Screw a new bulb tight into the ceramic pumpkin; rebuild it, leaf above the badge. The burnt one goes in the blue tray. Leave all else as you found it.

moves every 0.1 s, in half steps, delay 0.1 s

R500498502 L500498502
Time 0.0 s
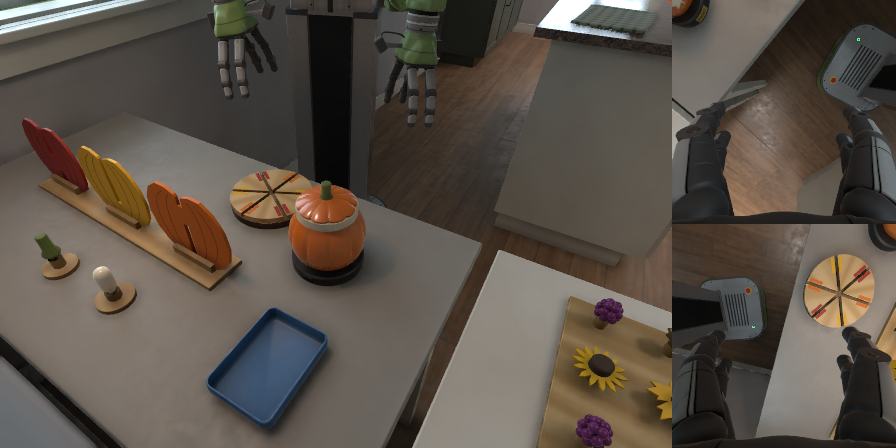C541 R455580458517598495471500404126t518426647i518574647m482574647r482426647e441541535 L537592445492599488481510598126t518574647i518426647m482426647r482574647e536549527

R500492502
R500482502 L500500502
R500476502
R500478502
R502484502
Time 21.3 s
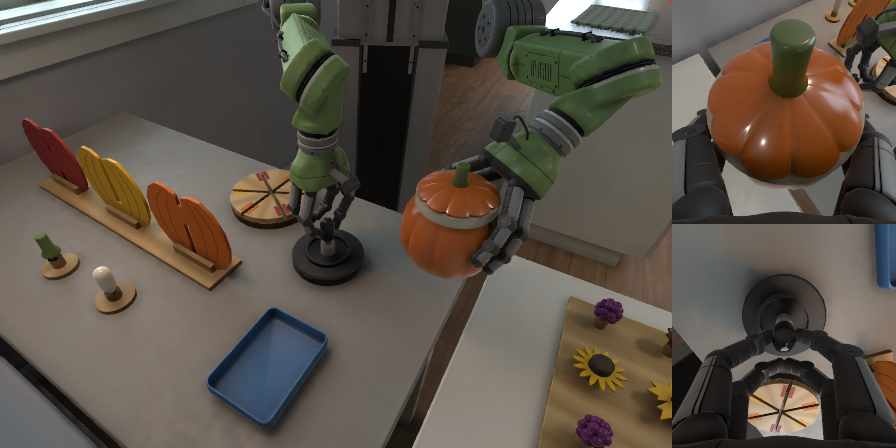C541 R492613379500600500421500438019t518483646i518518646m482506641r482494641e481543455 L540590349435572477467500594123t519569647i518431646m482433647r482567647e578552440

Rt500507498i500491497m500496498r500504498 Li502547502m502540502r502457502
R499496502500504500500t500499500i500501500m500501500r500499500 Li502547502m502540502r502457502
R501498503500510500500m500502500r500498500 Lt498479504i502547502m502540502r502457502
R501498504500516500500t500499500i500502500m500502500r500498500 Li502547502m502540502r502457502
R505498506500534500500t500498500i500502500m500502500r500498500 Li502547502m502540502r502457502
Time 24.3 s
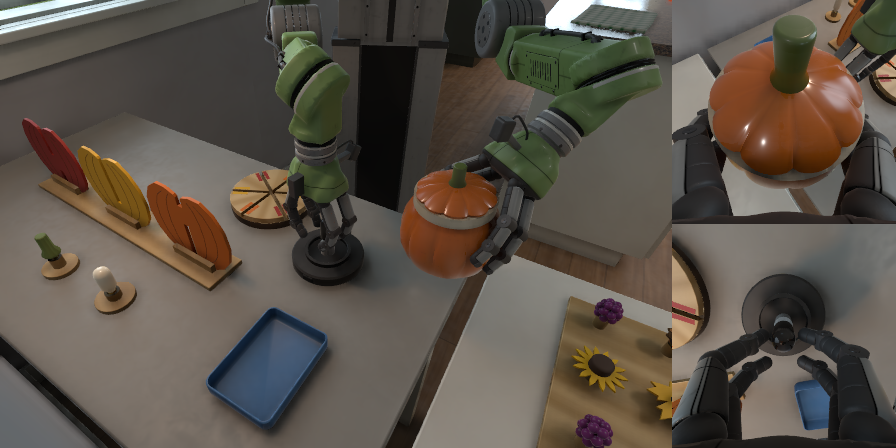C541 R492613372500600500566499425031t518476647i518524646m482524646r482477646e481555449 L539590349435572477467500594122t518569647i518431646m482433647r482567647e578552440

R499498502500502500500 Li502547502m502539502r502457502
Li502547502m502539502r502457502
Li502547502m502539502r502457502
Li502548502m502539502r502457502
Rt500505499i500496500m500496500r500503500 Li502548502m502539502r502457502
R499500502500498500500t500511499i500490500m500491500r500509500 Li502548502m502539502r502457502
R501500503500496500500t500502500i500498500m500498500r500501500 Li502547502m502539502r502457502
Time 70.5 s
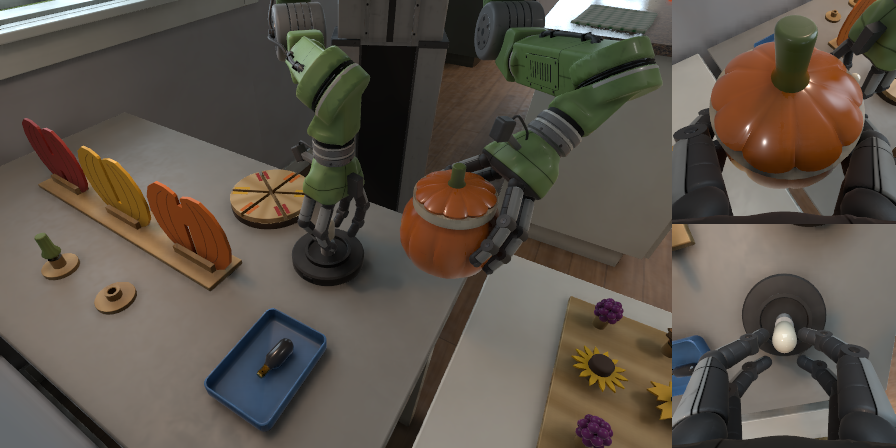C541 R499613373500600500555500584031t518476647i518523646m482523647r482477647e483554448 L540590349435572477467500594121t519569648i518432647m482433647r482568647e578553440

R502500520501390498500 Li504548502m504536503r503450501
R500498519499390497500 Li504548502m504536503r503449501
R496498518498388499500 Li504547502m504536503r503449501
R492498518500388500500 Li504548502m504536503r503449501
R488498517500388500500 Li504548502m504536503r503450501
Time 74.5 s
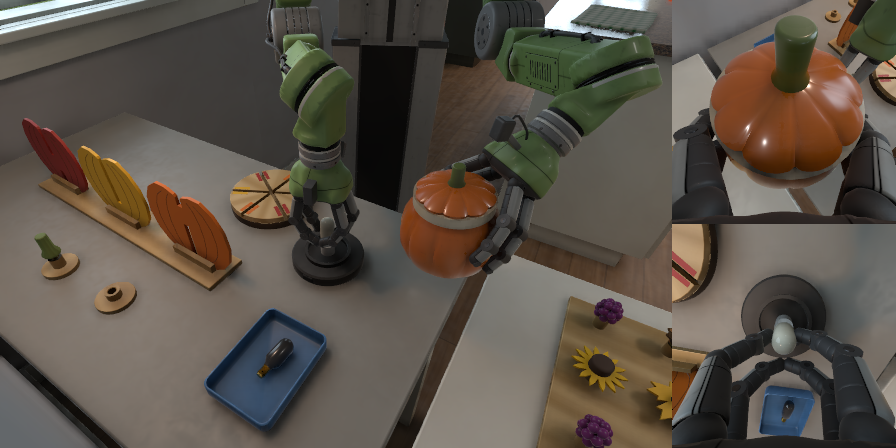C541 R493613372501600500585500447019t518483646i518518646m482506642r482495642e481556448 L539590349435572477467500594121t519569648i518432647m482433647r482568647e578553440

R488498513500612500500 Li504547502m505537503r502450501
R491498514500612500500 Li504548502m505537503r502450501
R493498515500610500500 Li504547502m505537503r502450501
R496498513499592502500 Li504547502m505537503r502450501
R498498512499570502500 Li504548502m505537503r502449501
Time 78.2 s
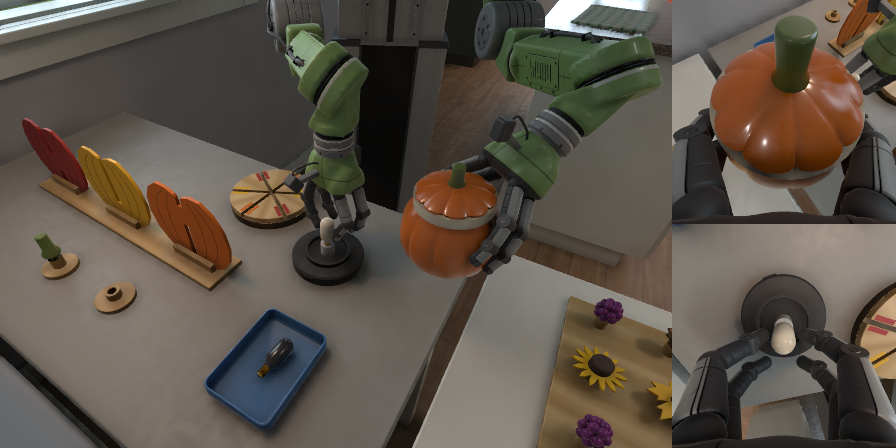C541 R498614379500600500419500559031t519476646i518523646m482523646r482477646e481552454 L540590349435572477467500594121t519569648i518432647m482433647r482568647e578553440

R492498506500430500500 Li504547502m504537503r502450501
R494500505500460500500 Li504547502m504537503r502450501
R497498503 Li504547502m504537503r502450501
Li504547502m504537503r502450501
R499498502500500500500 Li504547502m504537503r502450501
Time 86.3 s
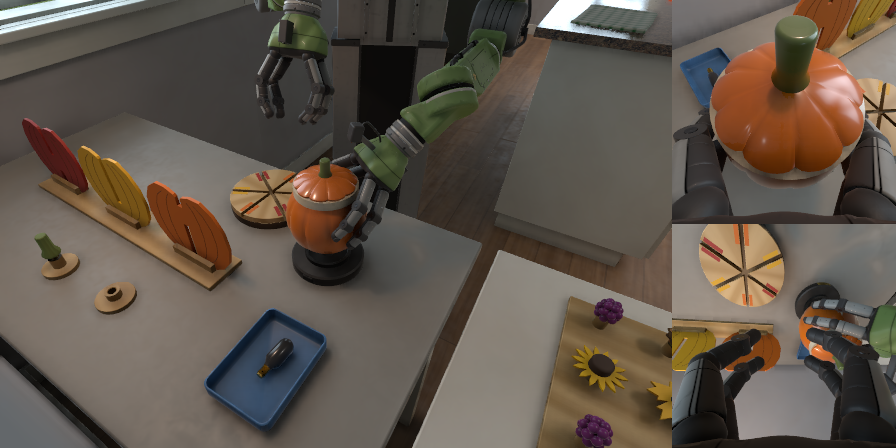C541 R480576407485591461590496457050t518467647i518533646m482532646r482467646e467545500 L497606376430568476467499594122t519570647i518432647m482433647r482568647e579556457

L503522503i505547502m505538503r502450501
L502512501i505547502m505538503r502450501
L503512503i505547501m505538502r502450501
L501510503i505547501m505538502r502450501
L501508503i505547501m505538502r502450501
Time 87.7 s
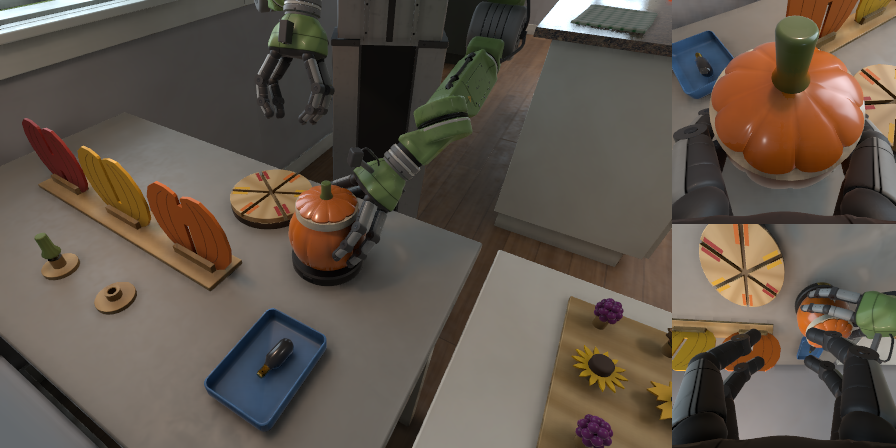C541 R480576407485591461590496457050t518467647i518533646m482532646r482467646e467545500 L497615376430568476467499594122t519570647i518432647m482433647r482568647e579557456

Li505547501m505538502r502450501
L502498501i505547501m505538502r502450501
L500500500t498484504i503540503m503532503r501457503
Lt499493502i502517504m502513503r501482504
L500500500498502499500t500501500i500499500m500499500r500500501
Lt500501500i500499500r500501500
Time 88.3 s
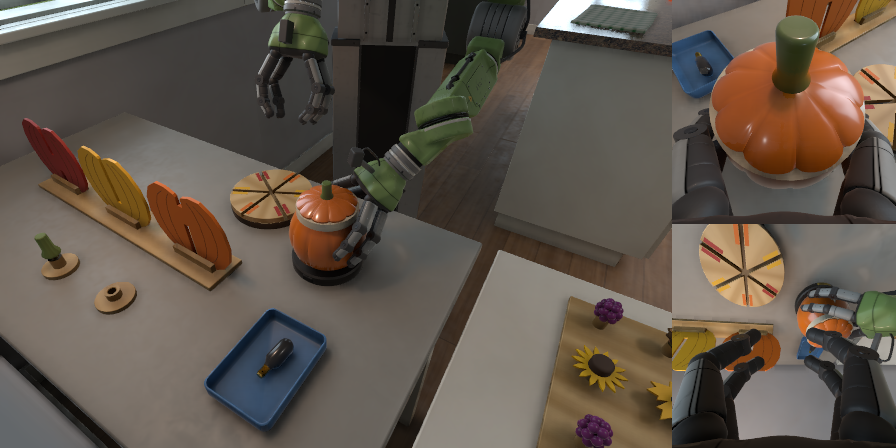C541 R481575407485591461590496457050t518467647i518533646m482532646r482467646e467545500 L497615376430568477468499595124t519571647i518431647m482432647r482569647e579557455

L502500501500500500500t500501500i500499500m500498500r500501500
L511488506t500501501i500499501m500499501r500501501
L520474509t500503500i500496500m500496501r500504500
L530464512t499510495i500490496m500488496r500510496
L534460513t499515491i500486492m500484492r500514492
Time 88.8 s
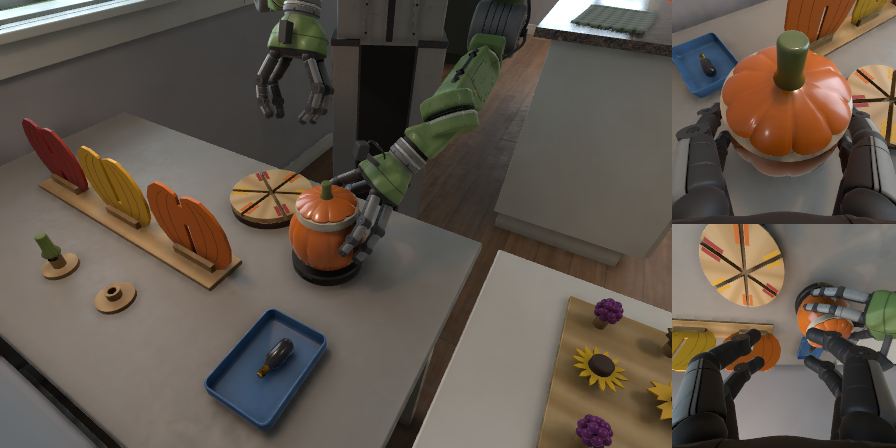C541 R480576407485591461590496457050t518467647i518533646m482532646r482467646e467545500 L501610377430568477467499595126t519576646i518425646m482425646r482575646e581556459

L534458513t500517488i500483489m500483488r500517489
L532454510t500510492i500488491m500488491
L534448511
L538442512501500498500
L547448517503500490500
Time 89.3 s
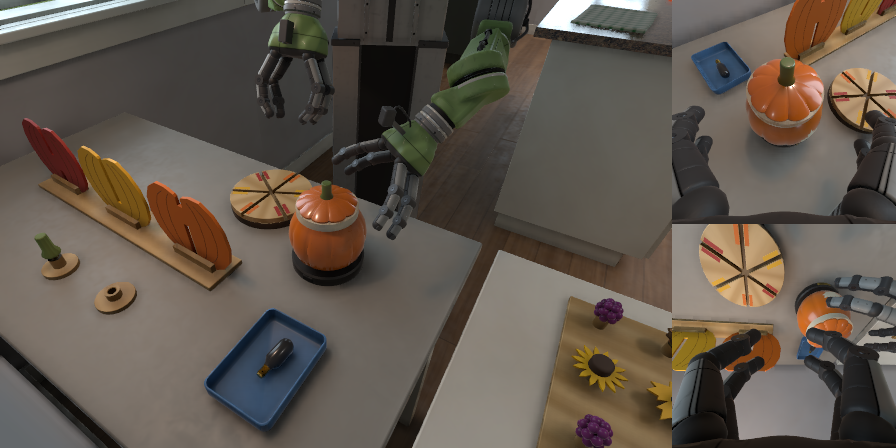C541 R480575407485591461590496457050t518467647i518533646m482532646r482467646e467545500 L511597380431568476467499595126t519592634i518409635m482409635r482592635e583553466

L553458519506500481500
L546474515509500480500
L530490510507500483500
L515498505504500489500
hold
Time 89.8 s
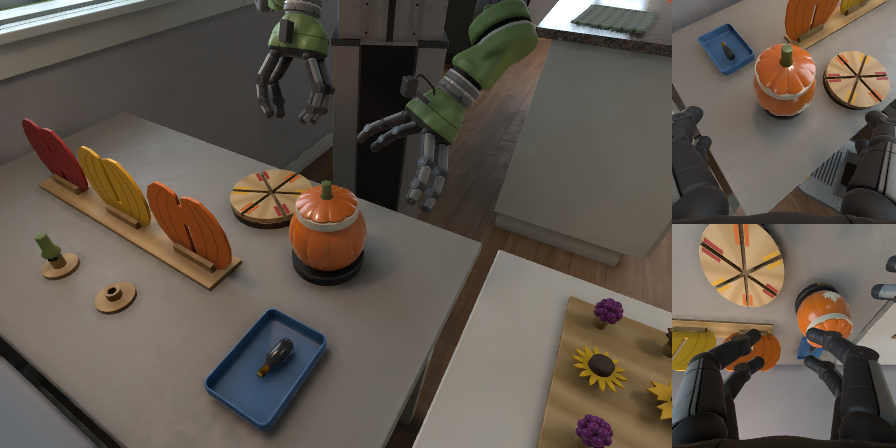C541 R480575407485591461590496457050t518467647i518533646m482532646r482467646e467545500 L521591384441578480467499594126t518592634i518408635m482408635r482592635e583551469

hold
hold
hold
hold
hold
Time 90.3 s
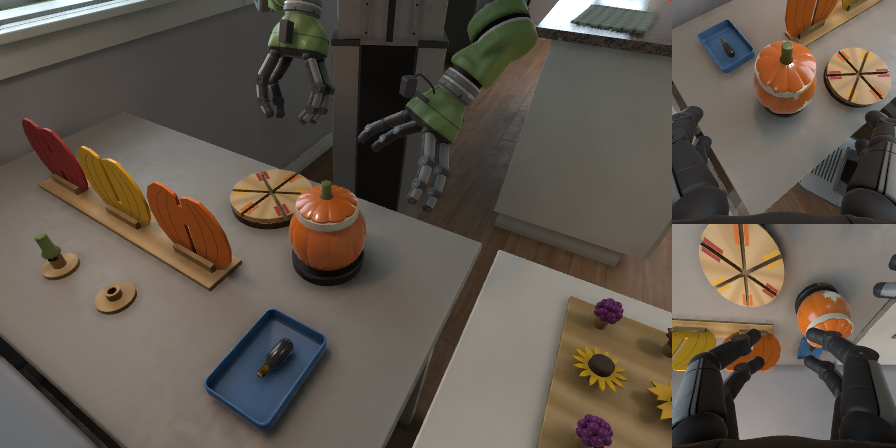C541 R480575407485591461590496457050t518467647i518533646m482532646r482467646e467545500 L521591384442579480467500594126t518592634i518408635m482408635r482592635e583551468

hold
hold
hold
hold
hold
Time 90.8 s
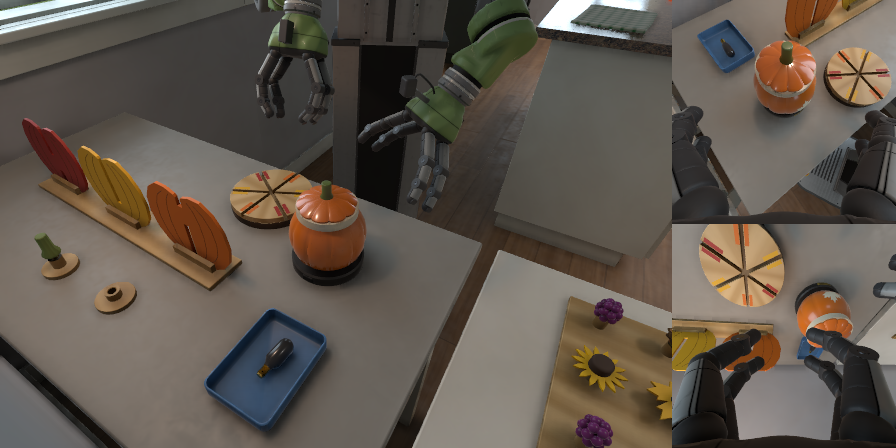C541 R480575407485591461590496457050t518467647i518533646m482532646r482467646e467545500 L521591384442579480467499594126t518592634i518408635m482408635r482592635e583551468

done
